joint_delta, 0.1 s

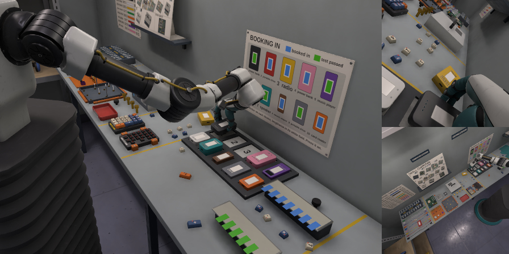R joints 25 52 54 89 -72 -77, 460 -559 52, 15 5 -99, 74 66 15, 50, tips 15 14 124, 23 79 125, 7 79 125, -10 43 56, -22 41 51. Torso joints 376. Base. Camera -613 -610 634, 86 15 -49, 17 -98 1

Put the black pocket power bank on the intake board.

R508491480496503484485t503533491i499481496m499484496r500500500l501499501 B500500500
